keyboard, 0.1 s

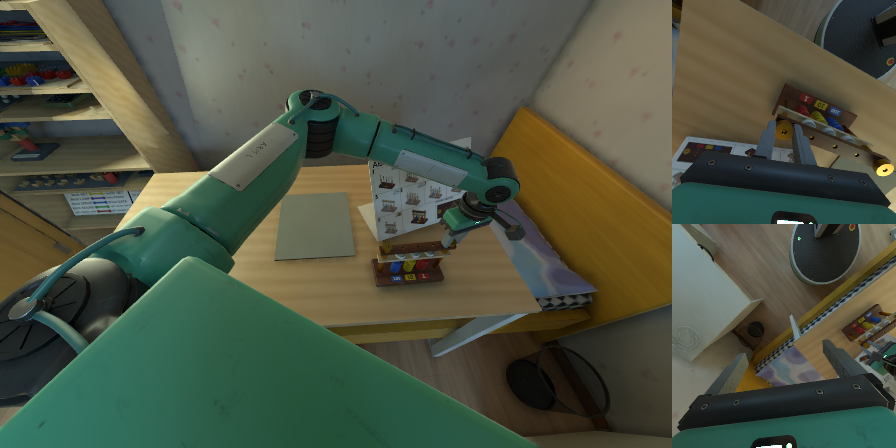R 516 197 21, 0 100 0, -89 0 45, 110. L 309 498 344, 0 100 1, -95 0 -32, 24. Base. Head 27 51. Camera 660, 0 78 63, 100 0 0

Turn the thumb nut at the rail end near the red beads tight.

L> f1 e11 x24
